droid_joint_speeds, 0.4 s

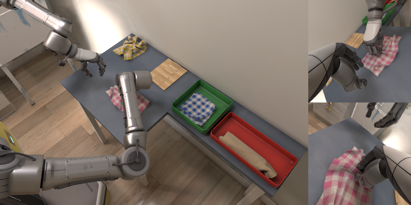R joints 52 39 -46 98 88 -71 -35, 621 -67 15, -3 3 -100, -3 100 4, 0, tips 18 47 131, 24 62 134, 7 64 134, -11 62 131. L joints 100 59 -100 113 -111 42 -117, 563 73 123, -3 -7 -100, -89 46 0, 34, tips 14 -26 134, 25 -75 135, 7 -75 135, -11 -76 131. Torso joints 628. Base. Camera 293 -709 968, 34 45 -83, 73 -68 -7

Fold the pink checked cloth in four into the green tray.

[0.05, 0.03, 0.03, 0.03, 0.04, -0.06, 0.05, 1.00, 0.000, 0.003, 0.000, 0.000, -0.004, 0.000, 0.000, -0.004, 0.000, 0.000, -0.002, 0.000, 0.00, 0.00, 0.00, 0.00, 0.00, 0.00, 0.00, 0.67, 0.000, 0.000, 0.000, 0.000, 0.000, 0.000, 0.000, 0.000, 0.000, 0.000, 0.000, 0.000, 0.000, 0.000, 0.000, 0.000]
